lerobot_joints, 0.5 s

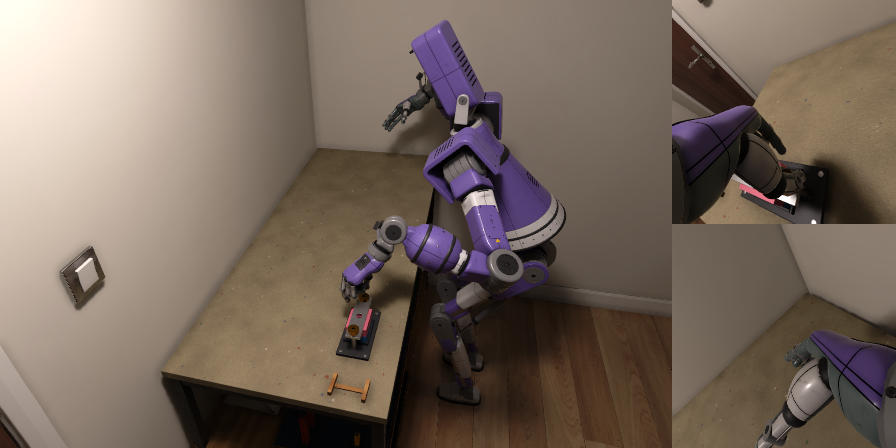R joints 23 55 49 137 -93 92 -86, 394 -296 266, 30 81 -51, 73 -54 -42, 96, tips 15 -12 123, 21 106 124, 4 106 125, -13 107 122. L joints -14 47 58 130 44 -84 41, 309 518 89, 0 0 -100, -73 -68 0, 18, tips 25 -26 123, 15 -76 126, 7 -43 74, -10 -40 66. Torso joints 375. Base. Camera 11 1435 975, 29 -78 -56, -95 -32 -5
{"right_j1.pos": 23.4, "right_j2.pos": 55.0, "right_j3.pos": 48.7, "right_j4.pos": 136.6, "right_j5.pos": -93.0, "right_j6.pos": 92.3, "right_j7.pos": -85.7, "right_grip.pos": 100, "right_thumb_x.pos": 14.9, "right_thumb_y.pos": -12.0, "right_thumb_z.pos": 123.1, "right_index_x.pos": 21.1, "right_index_y.pos": 105.6, "right_index_z.pos": 124.2, "right_middle_x.pos": 3.9, "right_middle_y.pos": 106.3, "right_middle_z.pos": 125.3, "right_ring_x.pos": -12.5, "right_ring_y.pos": 106.7, "right_ring_z.pos": 121.6, "left_j1.pos": -14.3, "left_j2.pos": 46.5, "left_j3.pos": 58.4, "left_j4.pos": 130.1, "left_j5.pos": 44.2, "left_j6.pos": -83.8, "left_j7.pos": 40.8, "left_grip.pos": 19, "left_thumb_x.pos": 25.0, "left_thumb_y.pos": -26.1, "left_thumb_z.pos": 123.3, "left_index_x.pos": 14.9, "left_index_y.pos": -75.5, "left_index_z.pos": 125.7, "left_middle_x.pos": 6.6, "left_middle_y.pos": -43.1, "left_middle_z.pos": 74.0, "left_ring_x.pos": -10.0, "left_ring_y.pos": -40.0, "left_ring_z.pos": 66.2, "t1.pos": 375.0, "forward.pos": 0.0, "left.pos": 0.0, "turn_left.pos": 0.0}

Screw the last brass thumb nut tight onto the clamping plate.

{"right_j1.pos": 23.4, "right_j2.pos": 55.0, "right_j3.pos": 48.7, "right_j4.pos": 136.7, "right_j5.pos": -93.0, "right_j6.pos": 92.3, "right_j7.pos": -85.7, "right_grip.pos": 100, "right_thumb_x.pos": 14.9, "right_thumb_y.pos": -12.0, "right_thumb_z.pos": 123.1, "right_index_x.pos": 21.1, "right_index_y.pos": 105.6, "right_index_z.pos": 124.3, "right_middle_x.pos": 3.9, "right_middle_y.pos": 106.3, "right_middle_z.pos": 125.3, "right_ring_x.pos": -12.6, "right_ring_y.pos": 106.7, "right_ring_z.pos": 121.6, "left_j1.pos": -15.8, "left_j2.pos": 43.6, "left_j3.pos": 60.1, "left_j4.pos": 132.4, "left_j5.pos": 44.2, "left_j6.pos": -84.2, "left_j7.pos": 39.6, "left_grip.pos": 28, "left_thumb_x.pos": 14.0, "left_thumb_y.pos": -18.0, "left_thumb_z.pos": 124.3, "left_index_x.pos": 14.9, "left_index_y.pos": -76.2, "left_index_z.pos": 125.7, "left_middle_x.pos": 6.6, "left_middle_y.pos": -43.2, "left_middle_z.pos": 73.6, "left_ring_x.pos": -10.0, "left_ring_y.pos": -39.8, "left_ring_z.pos": 65.4, "t1.pos": 375.0, "forward.pos": -0.2, "left.pos": 0.1, "turn_left.pos": 0.1}
